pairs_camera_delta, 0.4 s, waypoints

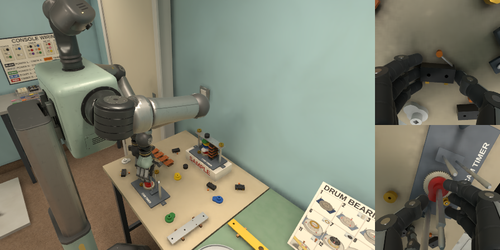R -202 264 1208, 0 86 52, -45 46 -77, 28, tips 0 -22 145, 23 17 145, 0 24 147, -23 17 146. L -277 229 1377, 0 85 53, -6 53 -84, 47, tips 0 33 145, 23 -30 147, 0 -32 147, -23 -30 147. Base. Camera 939, 0 -85 -53

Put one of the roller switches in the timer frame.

R: position x=+0 y=-8 z=-5 rotation rx=-0.1 ry=+0.0 rz=+0.1 grip=+5 thumb thumb_x=+0 thumb_y=-3 thumb_z=+0 index index_x=+0 index_y=+6 index_z=+1 middle middle_x=+0 middle_y=+1 middle_z=-1 ring ring_x=+0 ring_y=+6 ring_z=+1 | L: grip=-17 thumb thumb_x=+0 thumb_y=-10 thumb_z=-2 index index_x=+0 index_y=+5 index_z=-1 middle middle_x=+0 middle_y=+7 middle_z=-1 ring ring_x=+0 ring_y=+5 ring_z=-1 | base forward=+0 left=+0 turn_left=+0.0
